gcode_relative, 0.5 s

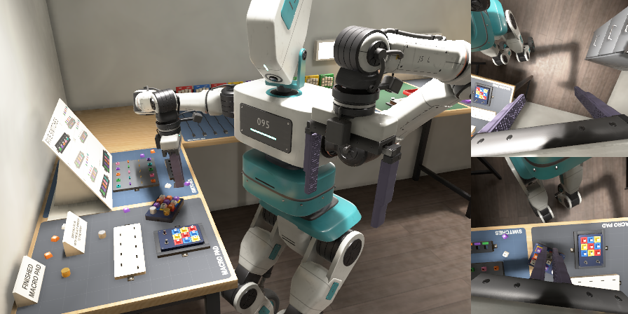R 313 -191 908, -8 5 -100, 60 80 -1, 14. L 344 398 1126, 0 0 -100, 0 100 0, 128. Base. Camera 857 723 1492, -58 -69 -43, -76 65 -1

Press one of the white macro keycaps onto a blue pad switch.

T1 G91 G1 X59.5 Y122.1 Z-28.6 A0.0 B-0.6 C9.4 S0.0
